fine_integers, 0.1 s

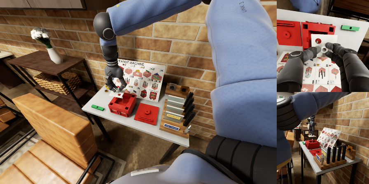R 620 -45 159, 2 1 -100, 57 82 2, 11, tips 0 -17 176, 15 17 177, -15 18 178. Base. Head -19 43. Camera 134 -30 575, 69 -23 -69, -32 -95 0
62000,-4540,15935,9391,29848,187,1132,0,-1654,17573,1517,1673,17727,-1517,1782,17768,0,0,0,-3257,7586

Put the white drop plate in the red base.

60378,-6423,15688,10113,29717,58,0,0,-428,17067,1517,765,17395,-1517,749,17415,9,-6,-2,-3250,7584
